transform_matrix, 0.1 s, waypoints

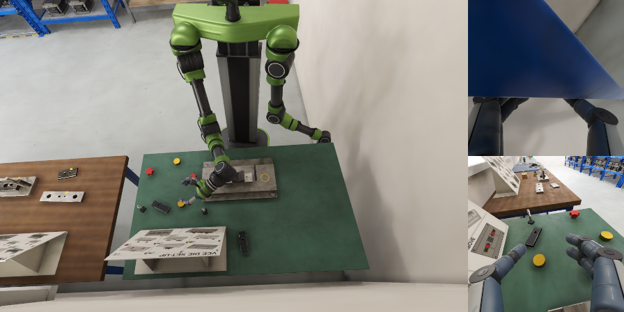R 682 -178 994, 2 -89 -45, -100 -3 2, 62, tips 0 -40 146, 12 39 147, -12 39 146. L 323 584 583, 78 29 -55, -33 -55 -76, 47, tips 0 31 145, 12 -33 147, -12 -33 147. Base. Camera 1004 160 1997, -46 -11 -88, -12 99 -6
right matrix: 0.033 -0.999 0.017 0.682 -0.453 -0.030 -0.891 -0.178 0.891 0.021 -0.453 0.994; gripper: 0.062; thumb: 0.000 -0.040 0.146; index: 0.012 0.039 0.147; middle: -0.012 0.039 0.146
left matrix: 0.528 -0.334 0.781 0.323 -0.780 -0.554 0.291 0.584 0.335 -0.763 -0.553 0.583; gripper: 0.047; thumb: 0.000 0.031 0.145; index: 0.012 -0.033 0.147; middle: -0.012 -0.033 0.147
base: 0.000 0.000 0.000

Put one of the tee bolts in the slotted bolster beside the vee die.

right matrix: 0.014 -1.000 0.001 0.701 -0.393 -0.006 -0.919 -0.225 0.919 0.013 -0.393 0.992; thumb: 0.000 -0.040 0.145; middle: -0.012 0.039 0.147
left matrix: 0.513 -0.336 0.790 0.325 -0.772 -0.583 0.253 0.569 0.376 -0.739 -0.559 0.574; gripper: 0.050; thumb: 0.000 0.034 0.145
base: -0.001 0.001 0.003
